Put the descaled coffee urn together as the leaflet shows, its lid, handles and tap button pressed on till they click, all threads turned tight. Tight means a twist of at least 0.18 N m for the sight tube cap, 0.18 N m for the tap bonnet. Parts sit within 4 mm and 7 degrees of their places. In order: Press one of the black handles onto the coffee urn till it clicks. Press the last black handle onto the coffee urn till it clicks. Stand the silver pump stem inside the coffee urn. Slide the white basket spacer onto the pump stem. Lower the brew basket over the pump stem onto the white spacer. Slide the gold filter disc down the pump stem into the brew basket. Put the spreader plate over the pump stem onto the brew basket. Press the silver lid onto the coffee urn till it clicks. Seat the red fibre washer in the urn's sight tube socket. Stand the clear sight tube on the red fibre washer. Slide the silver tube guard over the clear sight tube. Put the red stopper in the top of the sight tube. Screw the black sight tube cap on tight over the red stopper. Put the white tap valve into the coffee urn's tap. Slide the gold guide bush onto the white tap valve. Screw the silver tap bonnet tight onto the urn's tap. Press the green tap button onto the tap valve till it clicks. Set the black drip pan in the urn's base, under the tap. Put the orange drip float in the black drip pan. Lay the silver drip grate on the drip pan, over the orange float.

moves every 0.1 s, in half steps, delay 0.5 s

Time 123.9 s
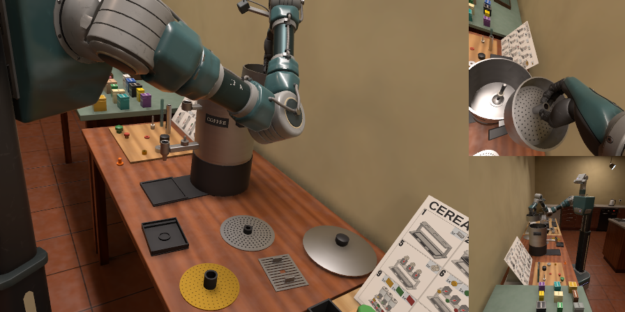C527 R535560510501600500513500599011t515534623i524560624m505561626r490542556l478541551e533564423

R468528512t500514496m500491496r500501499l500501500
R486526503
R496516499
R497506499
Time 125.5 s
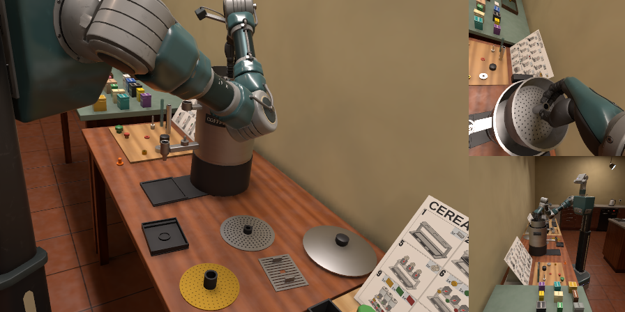C527 R511568521502600501513499599011t515534624i524560624m505561626r490543556l478542551e521569433

R497508499
R496508499
R496508499
R497508499
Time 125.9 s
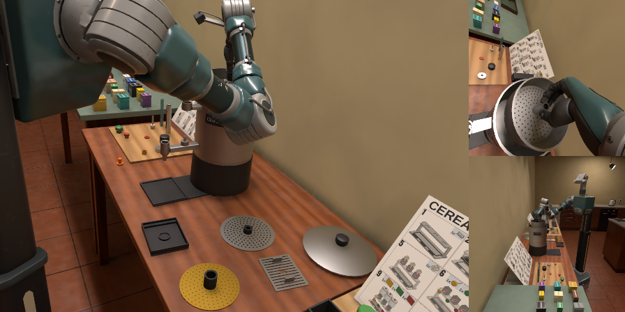C527 R510570521503600502513498599011t515534624i524560624m505561626r490543556l478542551e521570432

R497506499
R497506497
hold
hold
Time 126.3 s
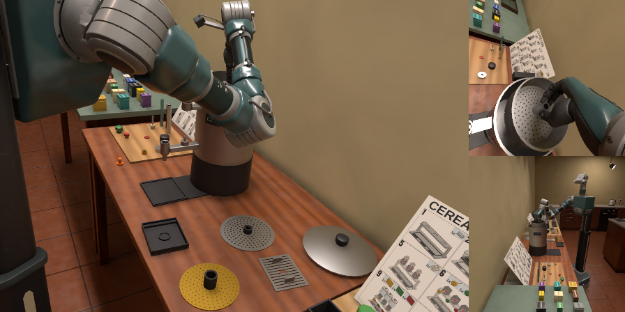C527 R510572521503600502513498599011t515534624i524560624m505561626r490543556l478542551e521571431

hold
R498506501499500498500
R499518503
R498532501i498494498m501490495
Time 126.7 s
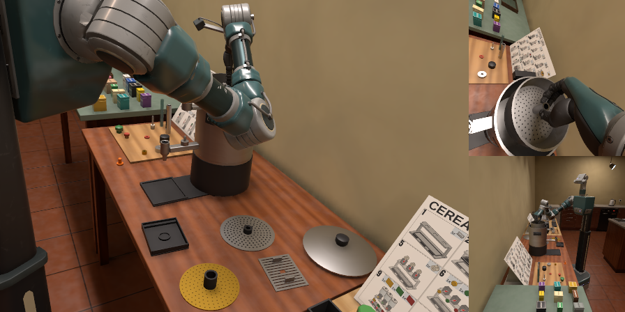C527 R510574521503600502513498599011t515534624i524560624m505561626r490543556l478542551e521572431

R497538499
R497544499
R497546499
R497544499i499494499m499491496
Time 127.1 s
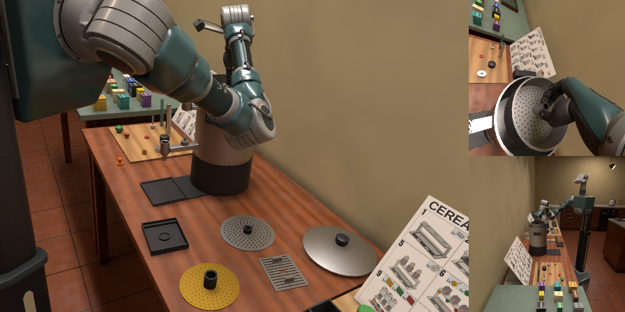C527 R511575521504600502513498599011t515534624i524560624m505561626r490543556l478542551e521573430

R497536499
R497526499
R497518499
R497510499
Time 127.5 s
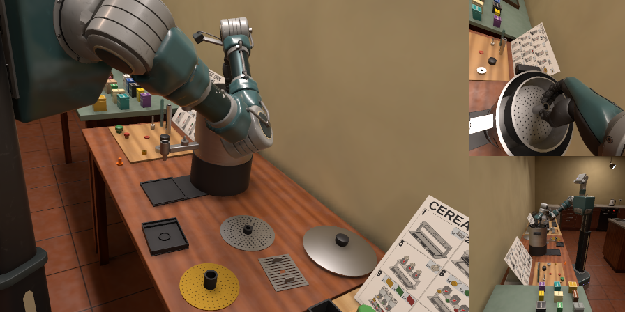C527 R511584522504600501513498599012t514533624i523559624m507561625r490543556l478542551e520576428

hold
hold
hold
Rt501508498i499497499m500495498
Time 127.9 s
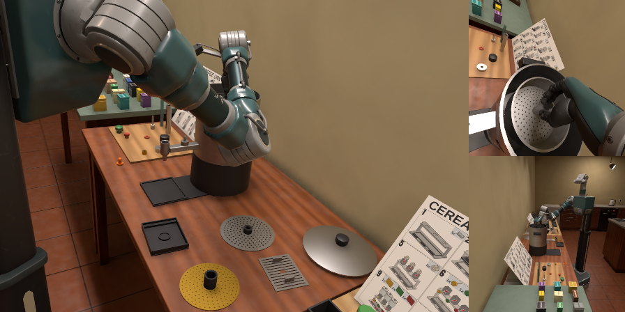C527 R511591522504600501513498599012t514533624i523559625m507561625r490543556l478542551e519579425

Rt500499500i500499500m500499500
Ri500501500m500501500
Rt500499500i500502500m500502500
Rt500499500i500503500m500503500
Rt500498500i500503500m500503500
Rt500491500i500509500m500508500r500498504l501498502
Rt501487500i500514501m500512500r500499503l500499503
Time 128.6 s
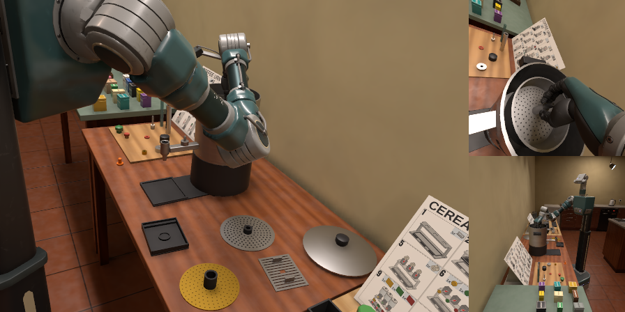C527 R511592522504600502513498599013t514532624i523559625m507561626r490543556l478542551e519580424

Rt501488500i500513501m499511500r500498507l501498506
Ri500508500r500499504l500499503
Rl501498504
Rr500500502l501499503
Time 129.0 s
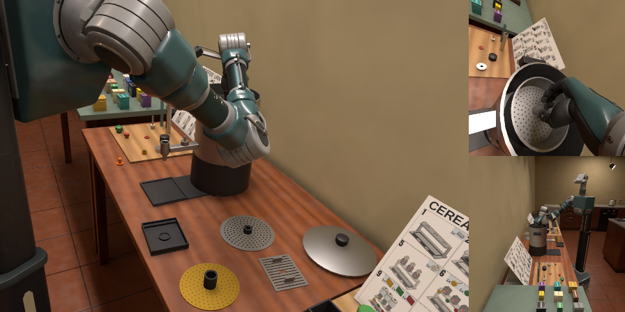C527 R511592522504600502513498599019t514530624i524563625m507565626r490543556l478542551e519580424

Rr500500502
Rr500500502l500500502
Rr500500502
Rr500500502
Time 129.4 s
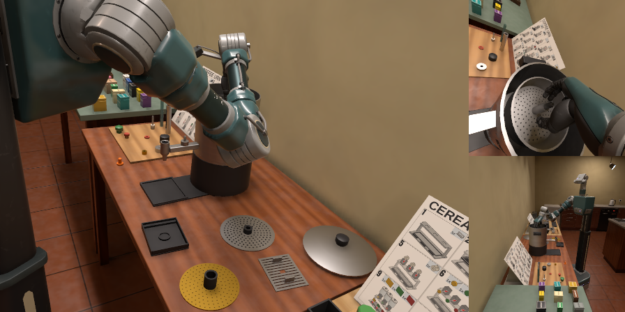C527 R511592522504600502513498599044t515517624i524576626m506577626r490541562l478540556e519580424

R497488499
R497468499
R496442499
R495422498
R496420478
R497430446
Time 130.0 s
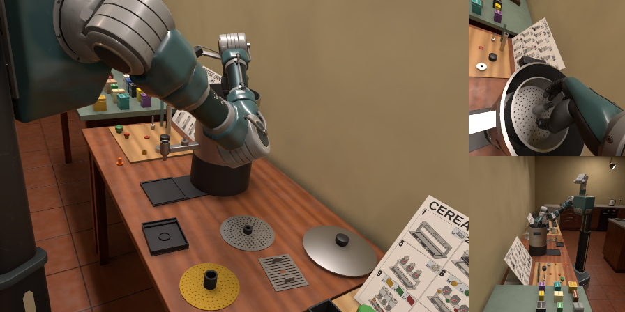C527 R511592522504600502513498599045t515516624i524577625m506577626r490540565l479539559e519580424

R498454413
R497478393
R497504386498500501500
R495522387
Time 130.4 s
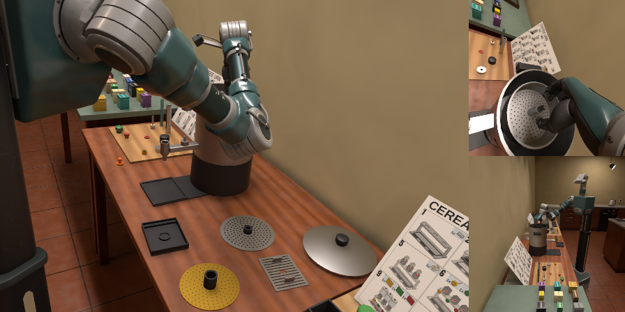C527 R511582521504600502513498599045t515516624i524577625m506577626r490540566l479539559e520576428

R494538391
R496548395
R496556397496500501500
R497560399
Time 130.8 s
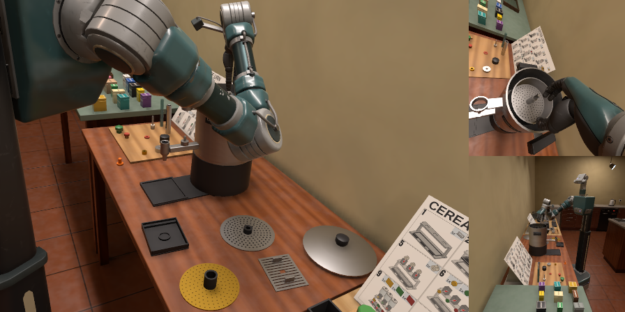C527 R511572506504600502513497599045t515516624i524577625m506577626r490540566l479539559e525576421

R498564403e486520362
R497568405499500503500
R496570408
R496572408
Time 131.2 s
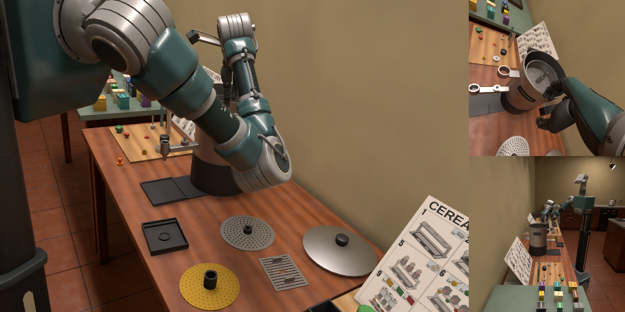C527 R510578484504600502513498599045t515516624i524577625m506577626r490540566l479539559e528583401

R497572410
R497574411
R497574411e442456370
R497576410498500501500e435450381
